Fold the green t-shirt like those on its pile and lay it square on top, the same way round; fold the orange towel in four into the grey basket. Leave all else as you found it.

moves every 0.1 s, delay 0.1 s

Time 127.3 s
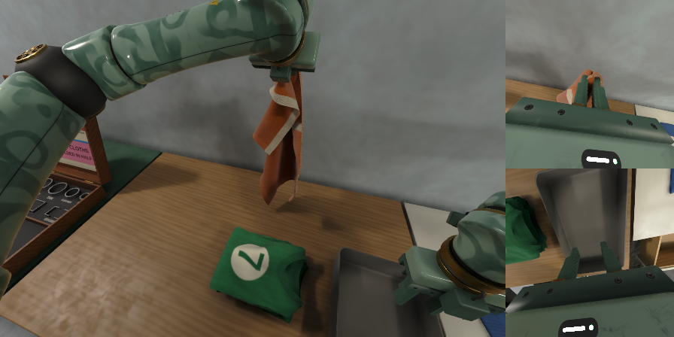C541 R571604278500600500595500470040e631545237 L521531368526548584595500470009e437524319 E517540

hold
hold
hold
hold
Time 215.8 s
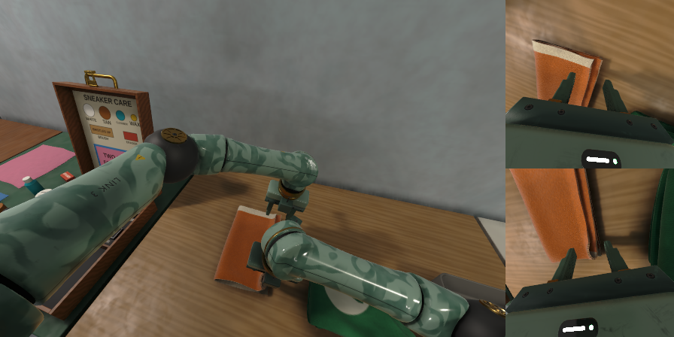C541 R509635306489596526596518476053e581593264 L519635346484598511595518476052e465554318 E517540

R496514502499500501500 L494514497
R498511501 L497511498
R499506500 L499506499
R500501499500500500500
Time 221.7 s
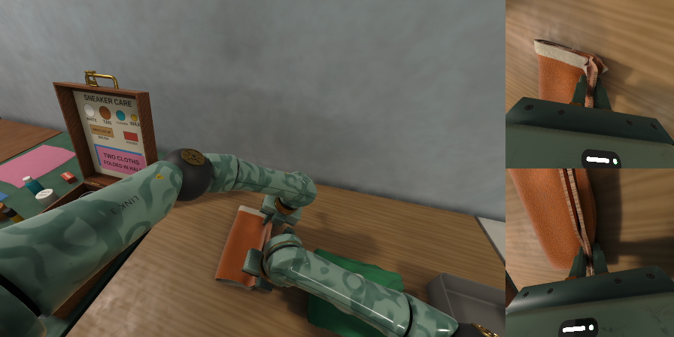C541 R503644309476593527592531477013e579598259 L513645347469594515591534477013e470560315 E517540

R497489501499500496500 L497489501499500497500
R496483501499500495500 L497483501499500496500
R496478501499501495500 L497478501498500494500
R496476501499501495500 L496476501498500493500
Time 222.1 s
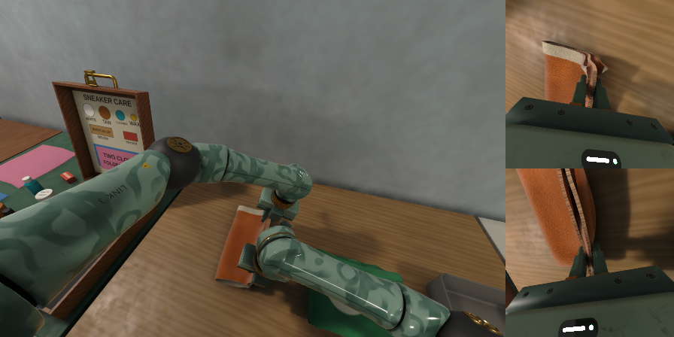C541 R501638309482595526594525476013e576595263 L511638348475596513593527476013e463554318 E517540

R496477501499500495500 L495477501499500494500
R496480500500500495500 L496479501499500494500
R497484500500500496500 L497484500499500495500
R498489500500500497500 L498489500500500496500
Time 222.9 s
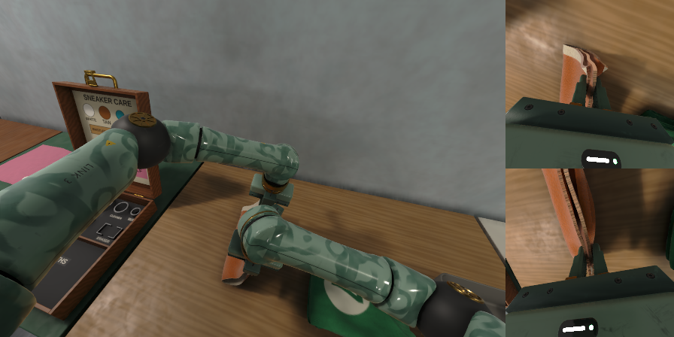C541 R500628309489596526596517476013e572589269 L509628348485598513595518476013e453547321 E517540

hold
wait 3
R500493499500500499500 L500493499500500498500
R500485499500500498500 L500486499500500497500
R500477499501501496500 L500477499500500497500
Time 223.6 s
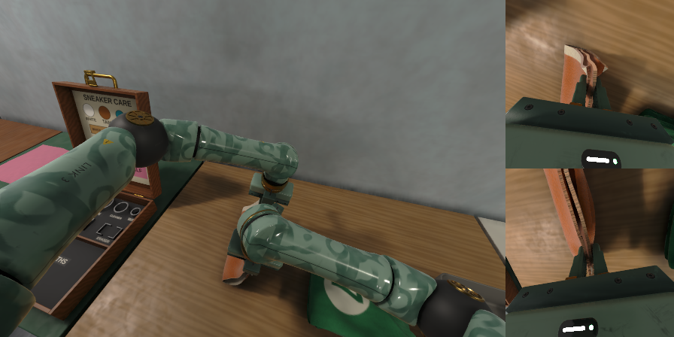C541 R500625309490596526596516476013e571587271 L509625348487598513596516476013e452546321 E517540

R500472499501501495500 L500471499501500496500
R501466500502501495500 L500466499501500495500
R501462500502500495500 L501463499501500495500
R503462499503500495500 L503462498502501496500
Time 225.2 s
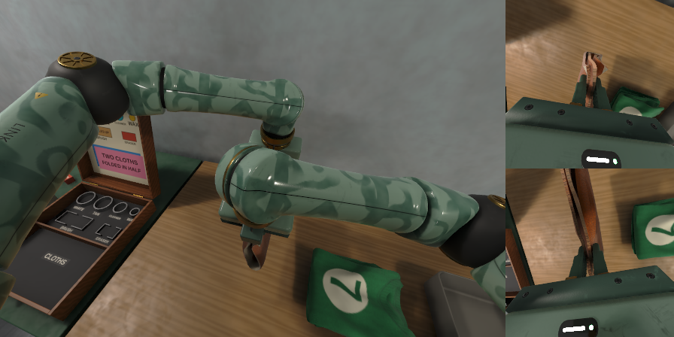C542 R500591308501594534598507480013e570557286 L509591347497598518598507480013e441526318 E515541

E404532
E383539
E380540
E394535
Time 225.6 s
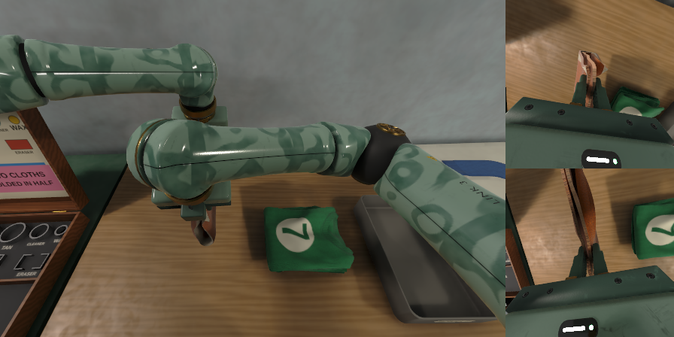C550 R465588301486594531597507524013e537554312 L455588340490598515597507524013e407523285 E489549

E425525
R501499500
hold
hold
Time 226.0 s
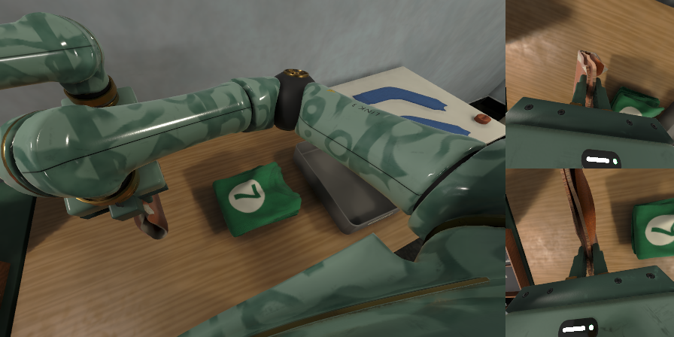C555 R448586291478594526587507548013e515552320 L429586326486598512587507548013e396521260 E474554

hold
hold
hold
hold
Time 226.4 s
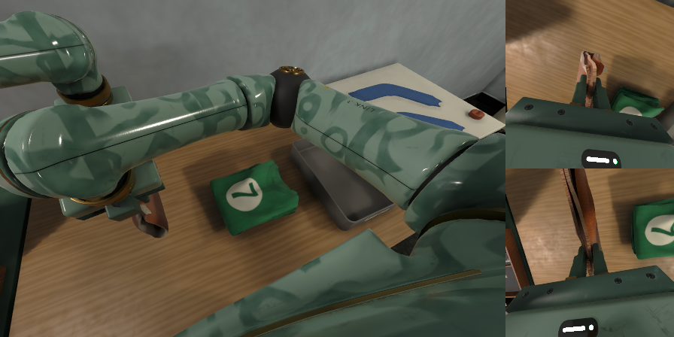C555 R448586291478594526587507549013e514552320 L428586326486598512587507549013e396521260 E474554

hold
hold
hold
hold
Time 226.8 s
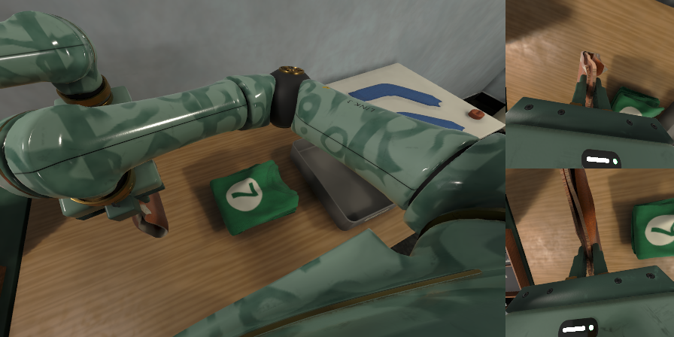C555 R448586291478594526587507549013e514552320 L428586326486598512587507549013e396521260 E474554

hold
hold
hold
hold
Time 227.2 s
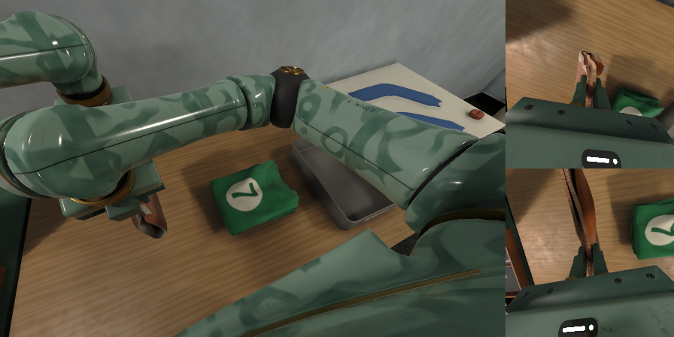C555 R448586291478594526587507549013e514552320 L428586326486598512587507549013e396521260 E474554

hold
hold
hold
hold
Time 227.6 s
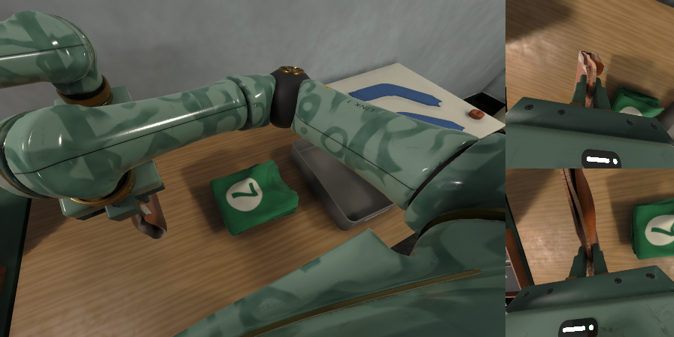C555 R448586291478594526587507549013e514552320 L428586326486598512587507549013e396521260 E474554

hold
hold
hold
hold
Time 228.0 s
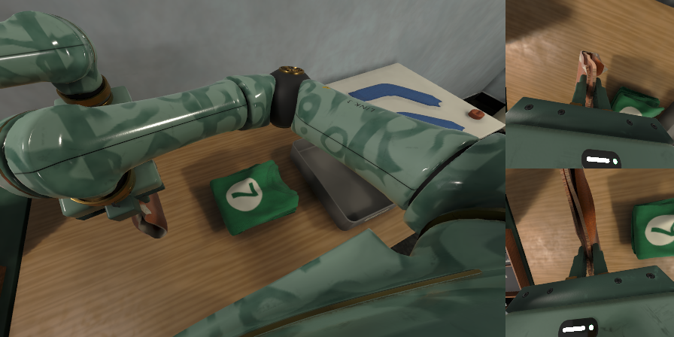C555 R448586291478594526587507549013e514552320 L428586326486598512587507549013e396521260 E474554

hold
B500499500
B499495499
B497488497
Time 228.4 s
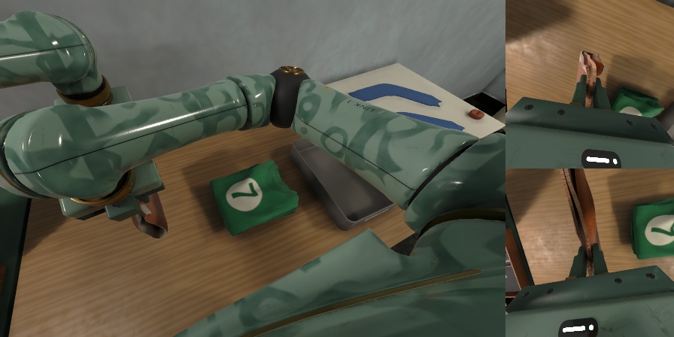C555 R448586291478594526587506549013e515552320 L428586326486598512587506549013e397521260 E474554

B495481495
B493474494
B491467493
B490462492
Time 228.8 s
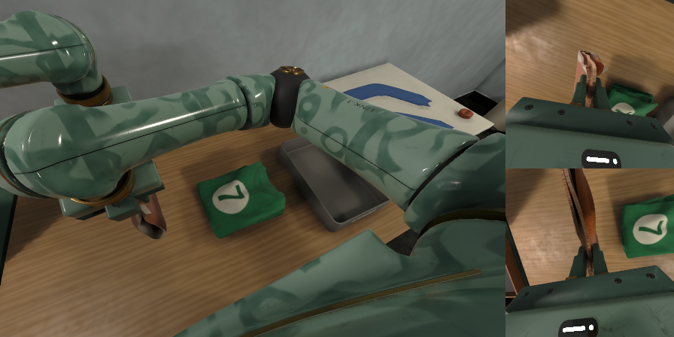C555 R448586291478594526587506549013e515552320 L428586326486598512587506549013e396521260 E474554

B489457490
B488453489
B487449489
B486447488
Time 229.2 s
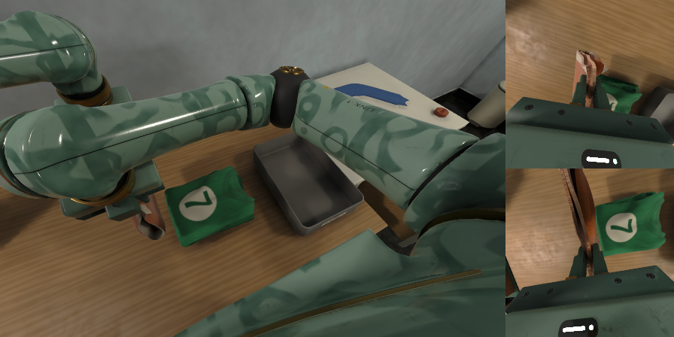C555 R448586291478594526587506549013e515552320 L428586326486598512587506549013e396521260 E474554

B485445488
B485445488
R500499499500501500500 B486445488
B486446487
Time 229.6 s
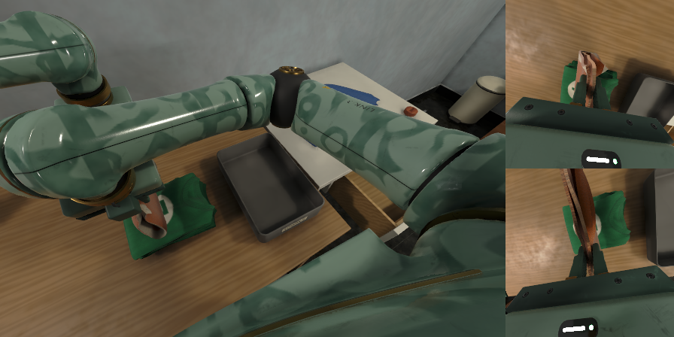C555 R447586291478594526587507549013e514552320 L428586326486598512587506549013e396521260 E474554

B486449488
B487452489
B489456490
B490461491
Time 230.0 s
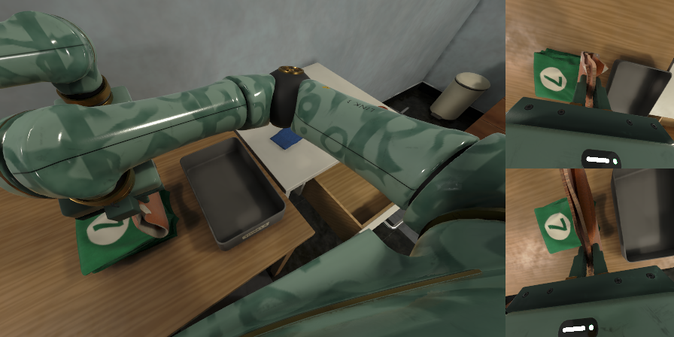C555 R447586291478594526587507548013e514552320 L428586326486598512587507549012e396521260 E474554

B491467493
R500500499 B493473494
B495479495
B496486497
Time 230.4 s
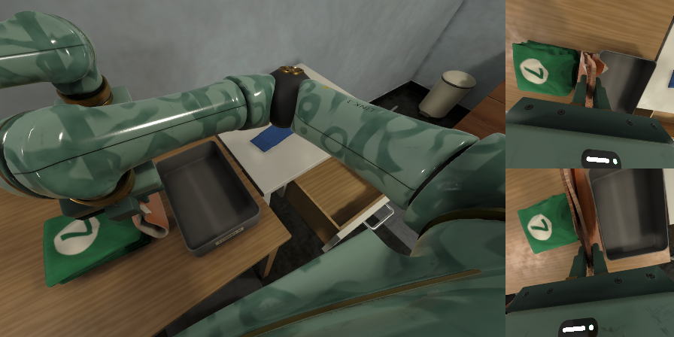C555 R447586291478594526587507548013e514552320 L428586326486598512587507549012e396521260 E474554

L499500500500501500500 B498493499
hold
hold
hold
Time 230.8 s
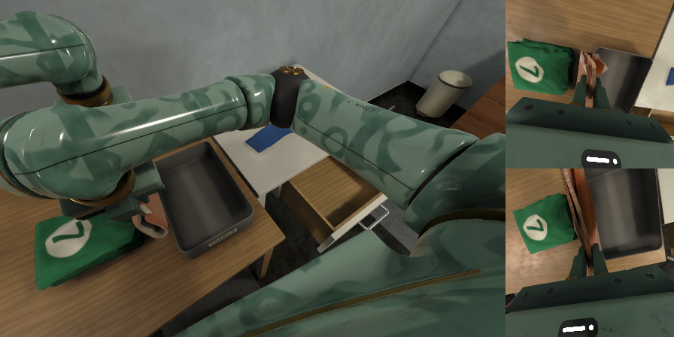C555 R448586291478594526587507548013e514552320 L428586326486598512587507548012e396521260 E474554

hold
hold
hold
hold
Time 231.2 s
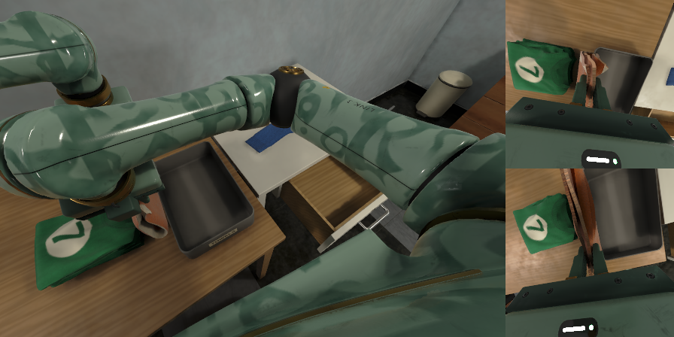C555 R448586291478594526587507548013e514552320 L428586326486598512587507549012e396521260 E474554

hold
hold
hold
hold
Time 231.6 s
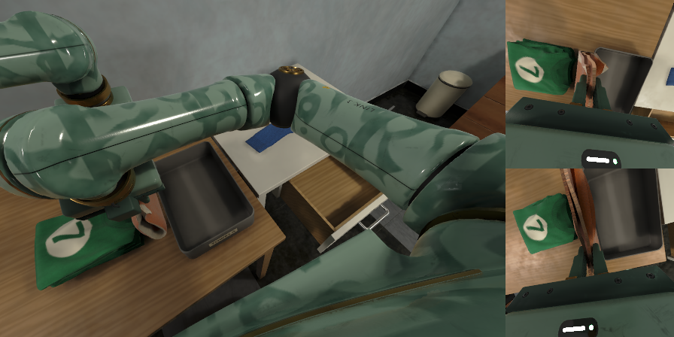C555 R448586291478594526587507548013e514552320 L428586326486598512587507549012e396521260 E474554

hold
hold
hold
hold
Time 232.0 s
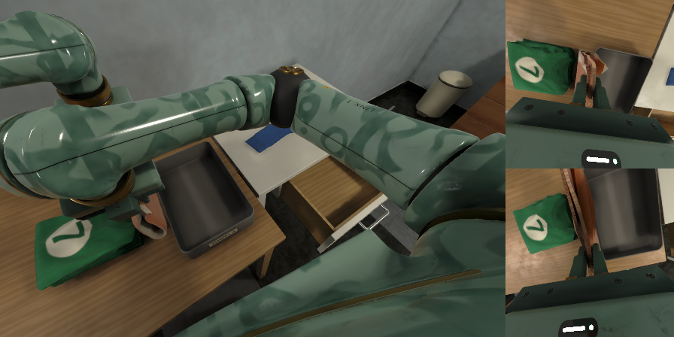C555 R448586291478594526587507548013e514552320 L428586326486598512587507549012e396521260 E474554

hold
hold
R501500500
R504501501500500500500 L503501500500500500500
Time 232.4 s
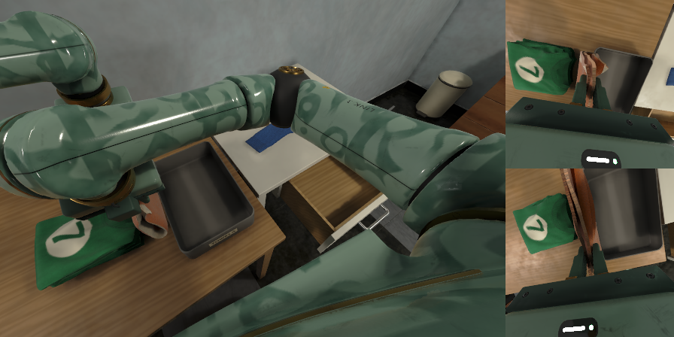C555 R448586291478594526587507548013e514552320 L428586326486598512587507549012e396521260 E474554

R508504502 L507503501
R512507503499499501500 L510506503499499501500
R514509504498498501500 L512509503499498501500
R515512505498498500500 L512512503499498501500
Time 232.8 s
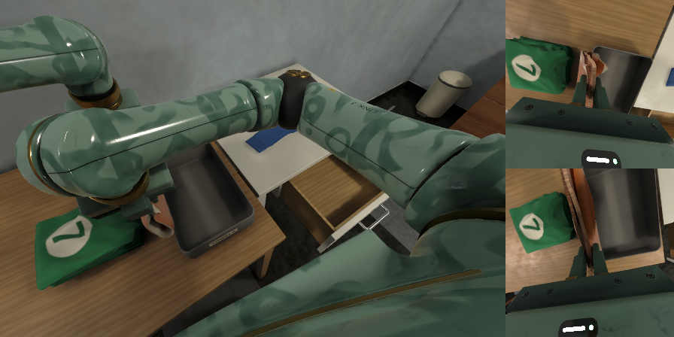C555 R452589293477594524586508550013e520556322 L432589327485598510586508550012e400522263 E474554

R514514504498498500500e519522502 L511514503499499501500
R510516503498499501500e517525499 L508516503499499501500
R506518502497499501500 L506517502498499502500
R504519501497499501500 L504519501498499502500
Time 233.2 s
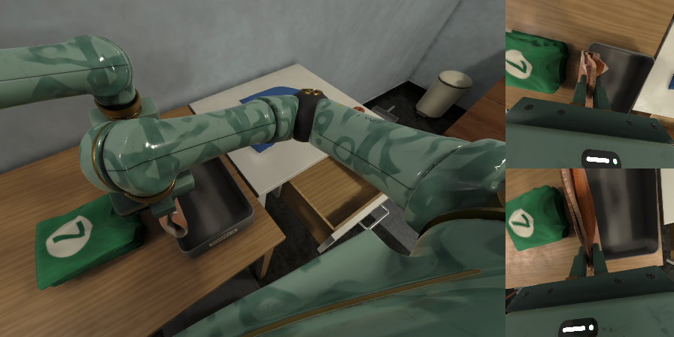C555 R456597294475595520585511552013e527566322 L435596328483598507585511552012e404526267 E474554

R503520501497500502500 L503520501498500502500
R502521501497500502500 L502522501498500502500
R502522500497500502500 L502522501498500502500
R502522500497500502500e515527489 L502522500497500502500
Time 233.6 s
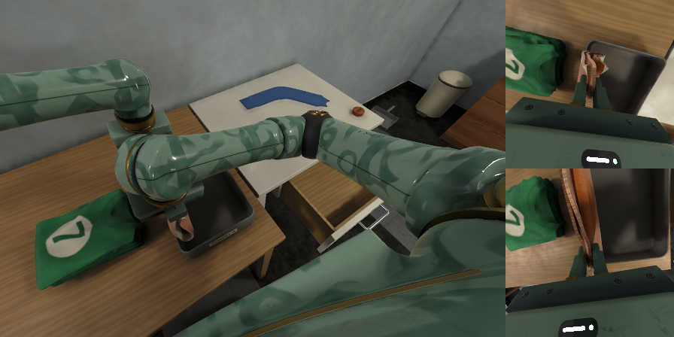C555 R457606295473595516584515552013e532575320 L436606329480598504584515552012e408531270 E474554

R502521500496500502500 L502521500497500502500
R502520501496500502500 L502520501497500502500
R503520501497499502500 L503519501497500502500
R507518503497499503500 L506517503497500503500
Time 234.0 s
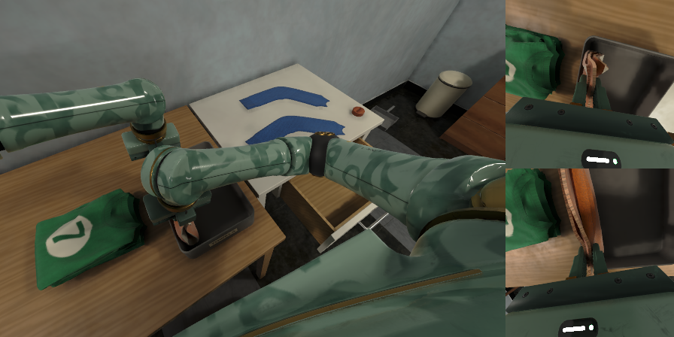C555 R458615296471595510583520552012e539584315 L437615329477597499583520551012e413538273 E474554

R511515506497500503500 L511515506497500503500
R514514508497500503500 L514514508497500503500
R515514508497500503500 L515514508498500503500
R514513507498500503500 L513513507499500502500
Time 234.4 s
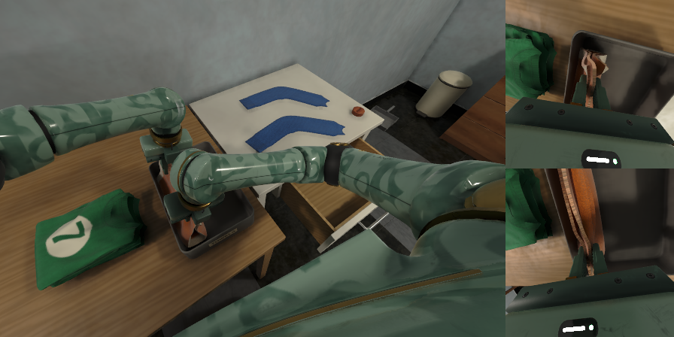C555 R464622299467594506582525551012e549589313 L443622333474596494582526551012e424544277 E474554

R512511506 L512510507499500501500
R509508505499500501500 L509507506
R506505504 L506505503500500501500
R503502502 L503503501
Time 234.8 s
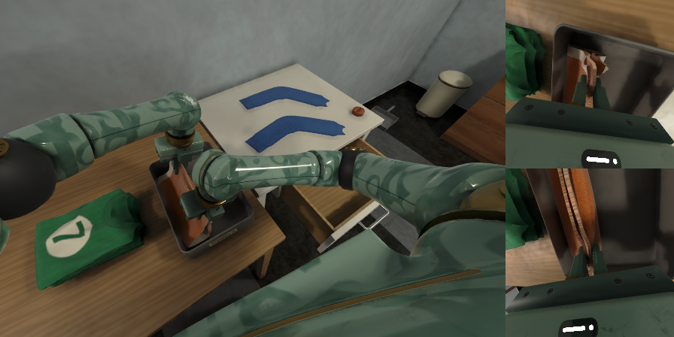C555 R468626301465594505582527551012e556591312 L447626335473596493582527551012e431548278 E474554

hold
hold
R500500499 L500499500
hold
hold
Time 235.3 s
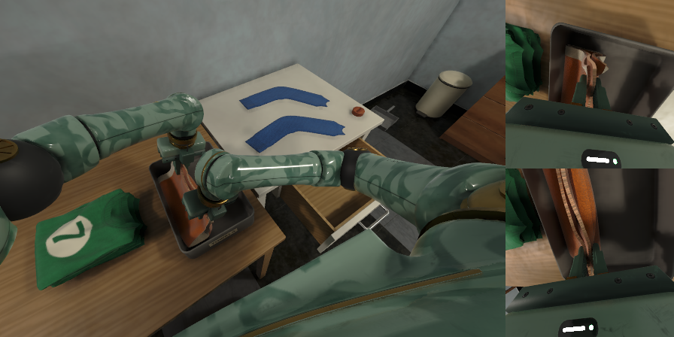C555 R468626302466594505582527551012e556591312 L447626335472596493582527551012e432549278 E474554

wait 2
R502501501 L502501501
R504503502 L504503502
R507505503500499500500 L506506503500500500500
R509506505500499499500 L508507505501500499500
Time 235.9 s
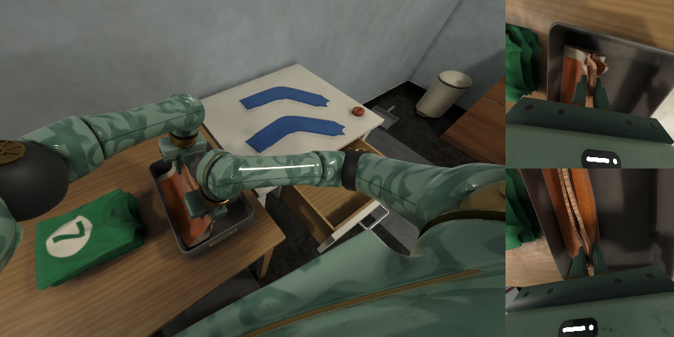C555 R469627302466594505582527551012e558591312 L448627336472596493582527551012e435551278 E474554

R510508506499500498500 L510508506
R511509506499500498500 L512509506501500499500
R512510506501499498500 L512510507501500498500
R512509506502500498500 L511510507502500498500
